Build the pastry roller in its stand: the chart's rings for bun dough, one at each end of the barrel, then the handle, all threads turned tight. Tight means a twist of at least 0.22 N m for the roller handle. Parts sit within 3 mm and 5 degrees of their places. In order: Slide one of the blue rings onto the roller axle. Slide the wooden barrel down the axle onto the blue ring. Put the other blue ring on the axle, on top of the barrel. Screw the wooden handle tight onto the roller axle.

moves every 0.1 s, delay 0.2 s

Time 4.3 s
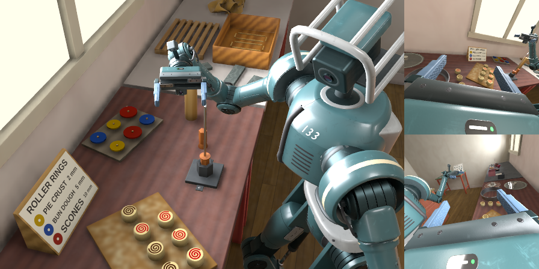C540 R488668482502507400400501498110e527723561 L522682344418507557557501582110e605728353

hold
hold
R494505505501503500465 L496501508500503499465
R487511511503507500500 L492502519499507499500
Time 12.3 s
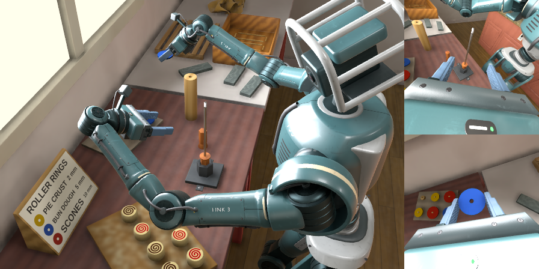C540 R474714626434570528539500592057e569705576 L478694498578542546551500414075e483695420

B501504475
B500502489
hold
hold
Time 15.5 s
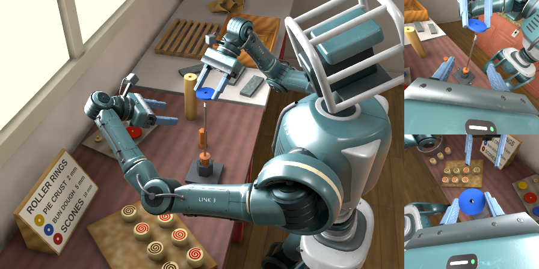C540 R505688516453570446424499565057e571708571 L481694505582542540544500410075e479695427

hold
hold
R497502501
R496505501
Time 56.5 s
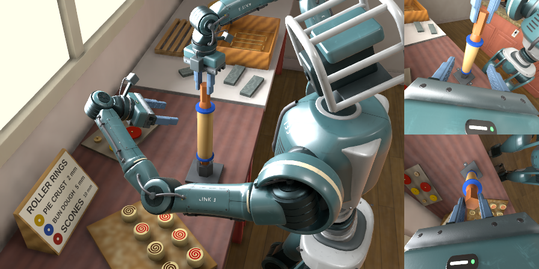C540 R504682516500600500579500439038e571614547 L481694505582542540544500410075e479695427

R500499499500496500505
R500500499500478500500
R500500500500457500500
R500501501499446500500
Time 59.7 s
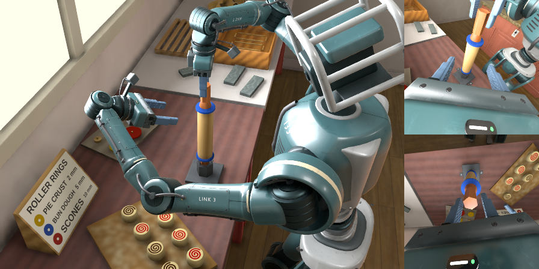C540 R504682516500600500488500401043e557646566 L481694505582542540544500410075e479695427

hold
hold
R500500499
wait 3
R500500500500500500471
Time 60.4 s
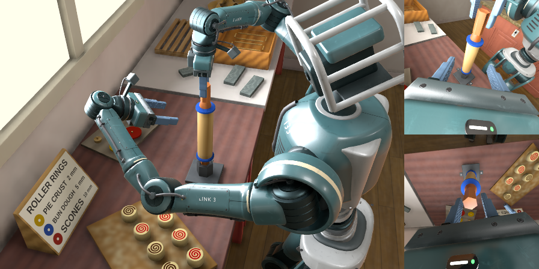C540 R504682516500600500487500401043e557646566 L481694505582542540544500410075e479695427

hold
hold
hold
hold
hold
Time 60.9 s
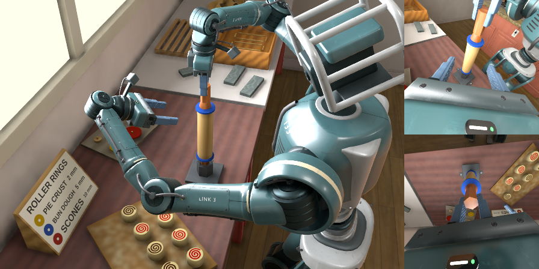C540 R504682516500600500487500401025e557646566 L481694505582542540544500410075e479695427

R500500500500512500500
R500500500500534500500e504490498
R500500500500550500500
R500500500500555500500
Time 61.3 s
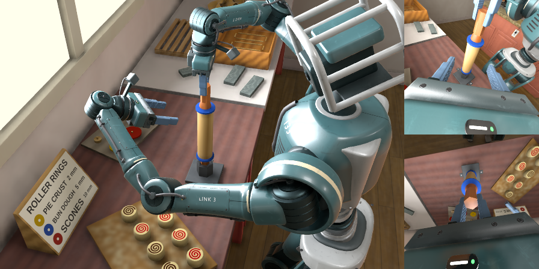C540 R504682516500600500466500406025e558645565 L481694505582542540544500410075e479695427

R500500500500555500500
R500500500500556500500e505488497
R500500499500556500500
R500500499500556500500
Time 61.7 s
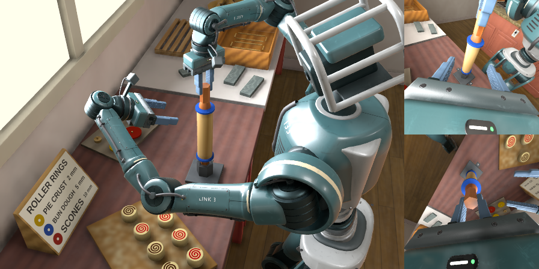C540 R504682516500600500409500458025e560640565 L481694505582542540544500410075e479695427

R500501499500556500500e506488496
R500501500499555500500
R500501500499556501500
R499501500500556501500e506488495
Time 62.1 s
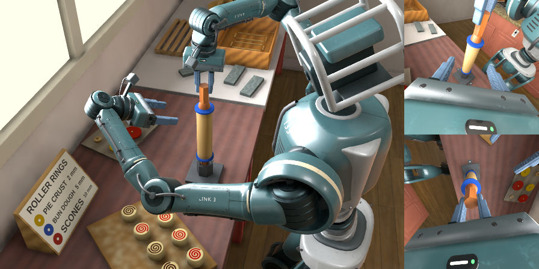C540 R505682516501600501407500537025e562635563 L481694505582542540544500410075e479695427

R499501499500556501500
R499501500500556501500
R499501500500556501500e507486493
R499501500500556501500
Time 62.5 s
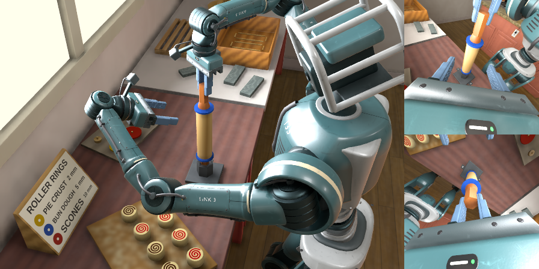C540 R505682516501600501461500592025e564630560 L481694505582542540544500410075e479695427

R499501500500556501500
R499501500500556501500
R499501501500556501500e507484490
R499501501500555501500
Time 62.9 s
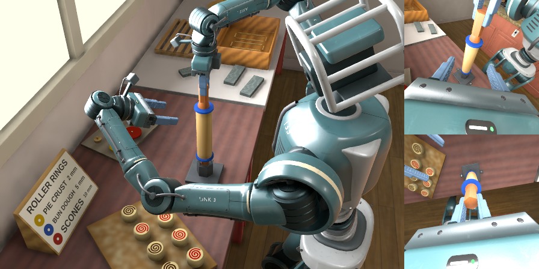C540 R505682516501600500541500591025e567624557 L481694505582542540544500410075e479695427

R500501500501555501500
R500501500501556501500
R499500501501556501500
R499500501501556501500e504491490
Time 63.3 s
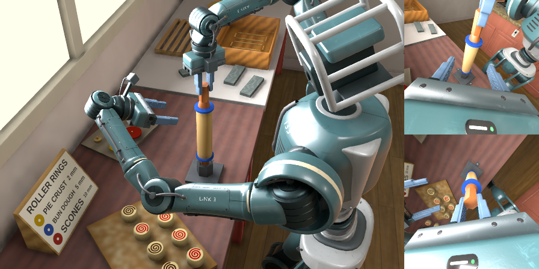C540 R505682516501600500594499534025e569618552 L481694505582542540544500410075e479695427

R499500500501556501500
R500500501501555501500
R500500501501544501500
R500500501501523500500
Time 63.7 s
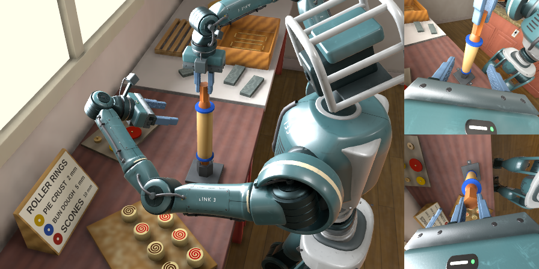C540 R504682516501600500590499456025e571614547 L481694505582542540544500410075e479695427

hold
hold
R500500500
R500500500500500501513
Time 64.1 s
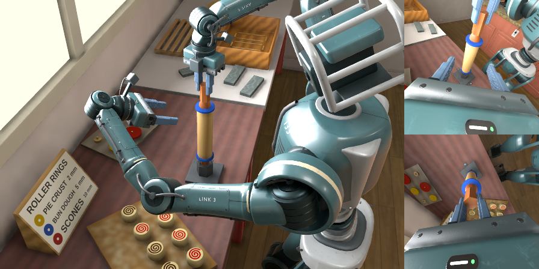C540 R504682516501600499579499439025e572612545 L481694505582542540544500410075e479695427

hold
hold
hold
R500500500501487499505
R500500500500466499500
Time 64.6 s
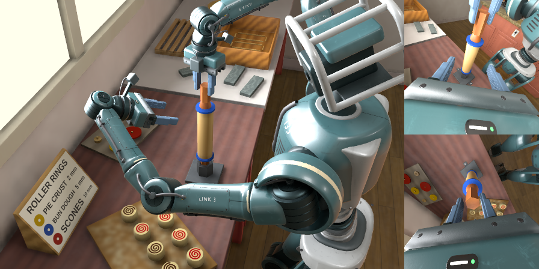C540 R504682516500600499579500439038e572612545 L481694505582542540544500410075e479695427

R500501500500451500500
R500501500500446500500
R500500499500444500500
R500500499499444500500e495514513
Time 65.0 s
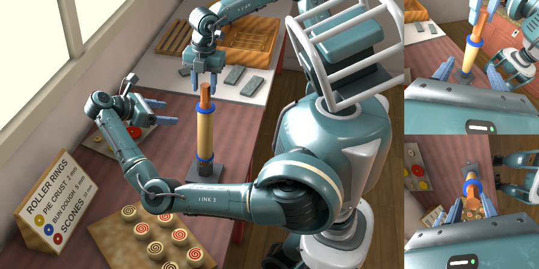C540 R504682516500600500599500485043e570617551 L481694505582542540544500410075e479695427

R500500500499445500500
R500500500500445500500
R500500500500444500500
R500500500500444500500
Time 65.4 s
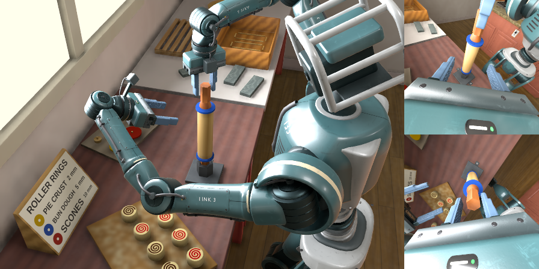C540 R504682516500600500579500561043e567623556 L481694505582542540544500410075e479695427

R500500500500444500500e494512508
R500500500500444500500
R500500500500444499500
R500501500500444499500
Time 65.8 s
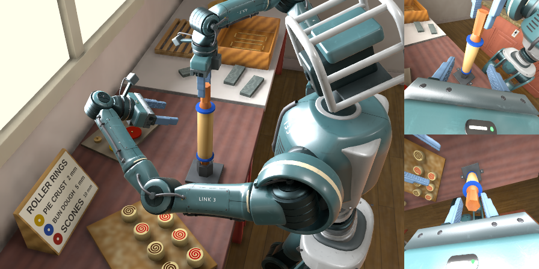C540 R504682516500600500511500599043e565629560 L481694505582542540544500410075e479695427

R499501500499444500500e495512505
R500500499499445500500
R500499500500445500500
R500500500500444500500
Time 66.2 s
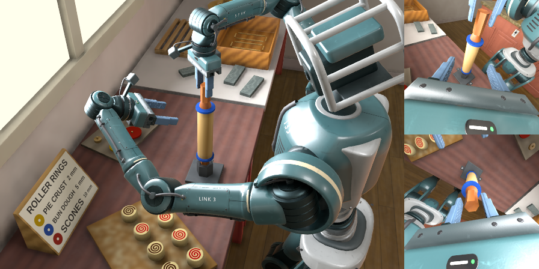C540 R504682516500600500436501576043e562635563 L481694505582542540544500410075e479695427

R500501500500444500500e495511504
R500500500500444500500
R500500500500444500500
R500500500499444499500e495511502
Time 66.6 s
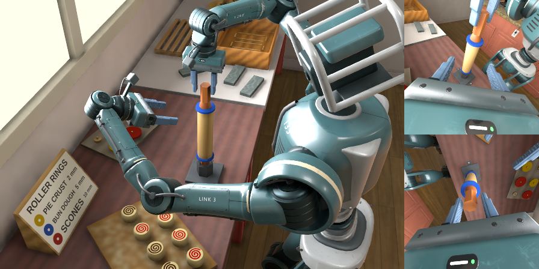C540 R504682516500600500400500507043e560640565 L481694505582542540544500410075e479695427

R500500500500445499500
R500500499500444500500
R500500499500444500500
R500500500500444500500e498504501
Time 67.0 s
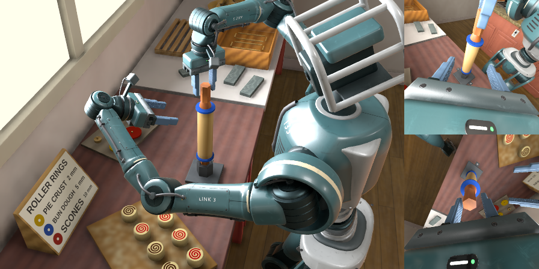C540 R504682516500600500426500432043e558645565 L481694505582542540544500410075e479695427

R500500500500456500500e503494499
R500500500500478500500
hold
hold
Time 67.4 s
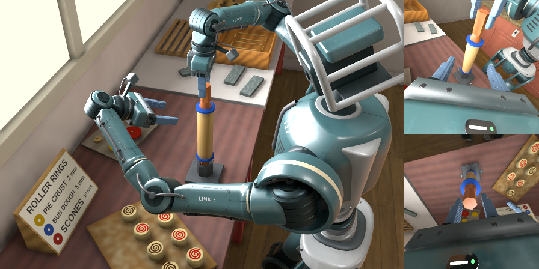C540 R504682516500600500486500401043e558645565 L481694505582542540544500410075e479695427

hold
R500500500500501500471
hold
hold
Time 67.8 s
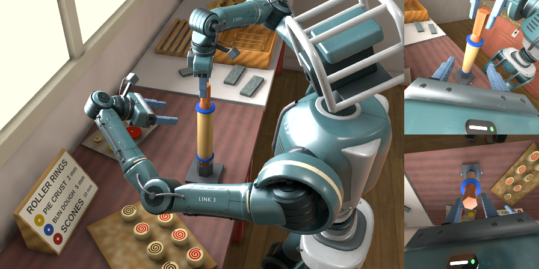C540 R504682516500600500487500401043e558645565 L481694505582542540544500410075e479695427

hold
hold
hold
R500500500500512500500
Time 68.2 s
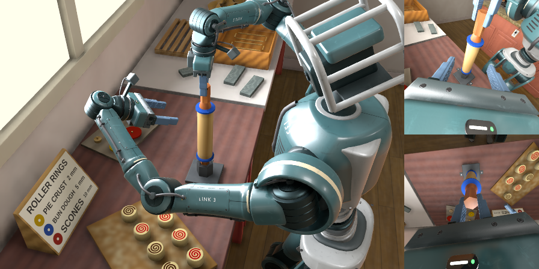C540 R504682516500600500487500401025e558645565 L481694505582542540544500410075e479695427

R500500500500533500500
R500500500500549500500e505489498
R500500500500555500500
R500500499500555500500
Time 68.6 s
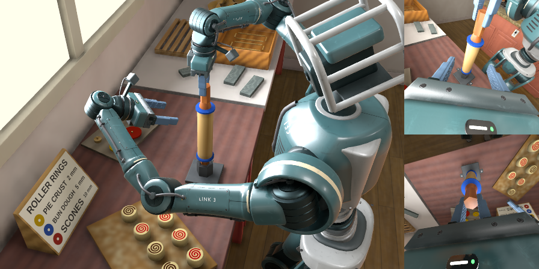C540 R504682516500600500458500409025e559642565 L481694505582542540544500410075e479695427

R500500499500556500500e505488497
R500500499500556500500
R500500499499556501500
R500500499499556501500e507489497
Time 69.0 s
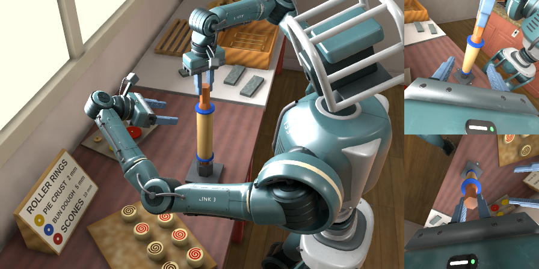C540 R504682516501600501405501467025e561637564 L481694505582542540544500410075e479695427

R500500499499556501500
R499500499499556501500
R499500500499556501500e507487495
R499500500500556501500
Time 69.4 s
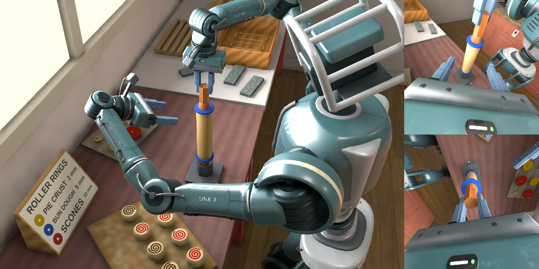C540 R505682516501600501411500546025e563633562 L481694505582542540544500410075e479695427

R500500500500555501500
R499500500500556501500e507486493
R499500500500556501500
R499500500500556501500
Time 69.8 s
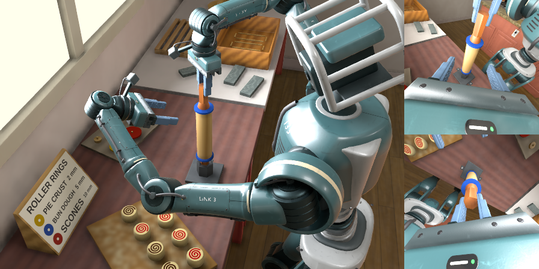C540 R505682516501600500471500596025e566627559 L481694505582542540544500410075e479695427

R499500500500556501500e507486489
R499500500500556501500
R500500500501556501500
R500500500501556501500
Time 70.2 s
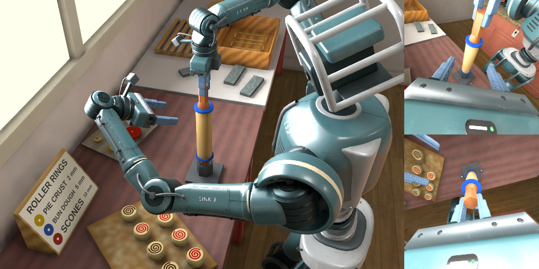C540 R504683516501600500549500587025e568621554 L481694505582542540544500410075e479695427

R500500501501556501500
R499500501501556501500e504490490
R499500500501556501500e501496496
R499500500501556500500
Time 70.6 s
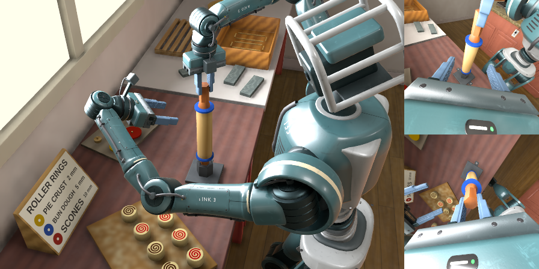C540 R505683516501600500597499525025e570616550 L481694505582542540544500410075e479695427

R500500501501556501500
R500500501501544501500
R500500501501522500500
R499500500500506500500
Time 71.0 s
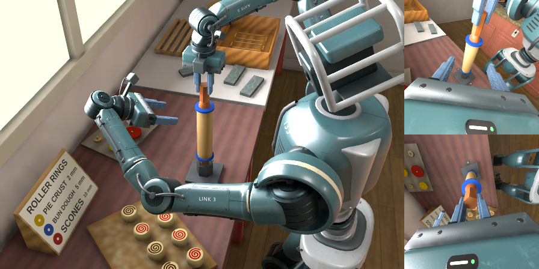C540 R504683516500600500586499448025e572613546 L481694505582542540544500410075e479695427

R500500500
hold
R500500500500500500513
hold
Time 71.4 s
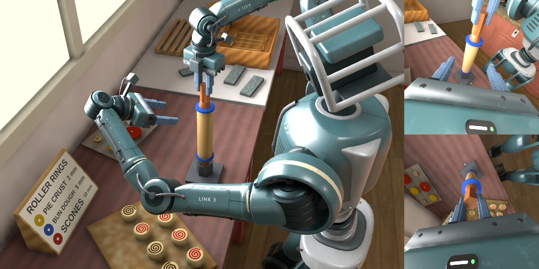C540 R504683516501600500579499439025e572612545 L481694505582542540544500410075e479695427

hold
hold
R500500500500488500505
R500500500500466500500
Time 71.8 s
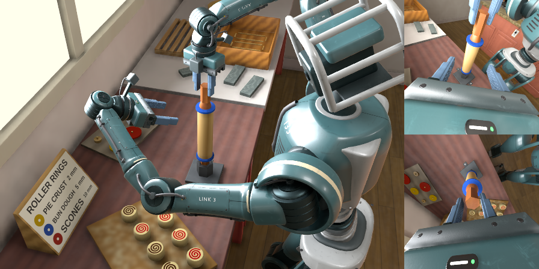C540 R504683516501600500579499439038e571612545 L481694505582542540544500410075e479695427

R500500500500450500500
R500500500500445500500
R500500500500444500500
R500500500499444500500
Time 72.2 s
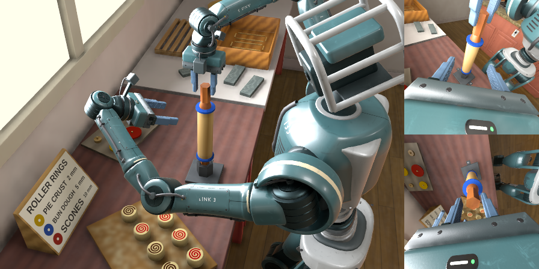C540 R504683516501600500599499486043e570617551 L481694505582542540544500410075e479695427

R500501500499445500500
R500501500500445500500
R500500499500444500500e494512508
R500500499500444500500
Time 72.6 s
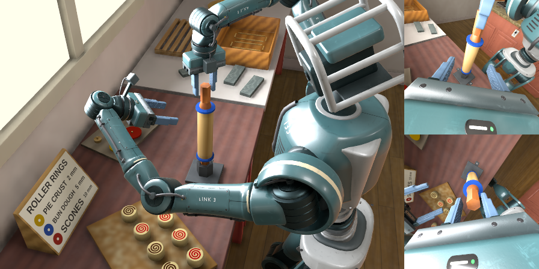C540 R504683516500600500579500561043e567625557 L481694505582542540544500410075e479695427

R500500500500444500500
R500500500500444500500
R500500500500445499500e495512506
R500500500500445499500
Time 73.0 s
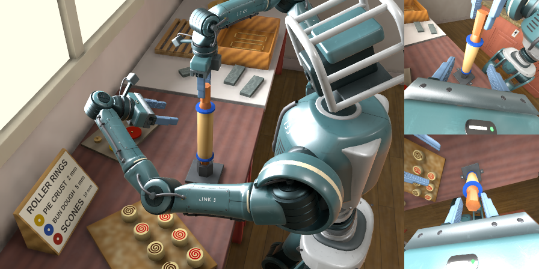C540 R504683516500600500510500599043e565630561 L481694505582542540544500410075e479695427

R500500500499444500500
R500500500499444500500
R500501500500444500500e495510504
R500500499500444500500
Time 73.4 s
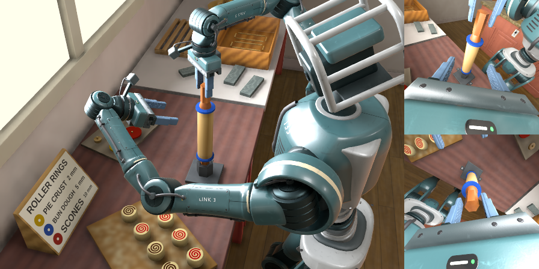C540 R504683516500600500436500576043e562636563 L481694505582542540544500410075e479695427

R500500499500444500500
R500500500500445500500
R500500501500444499500e495510502
R500500500500444499500
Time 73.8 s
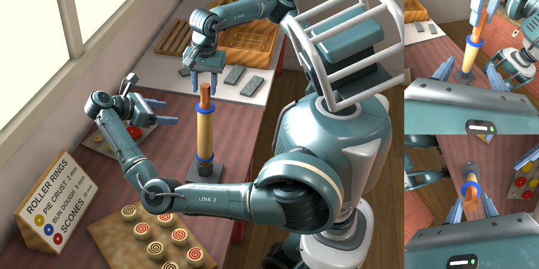C540 R504683516500600500400500507043e560641565 L481694505582542540544500410075e479695427

R500500499500444500500
R500501500499445500500
R500501501500445500500e496510502
R500500500500444500500e498503500
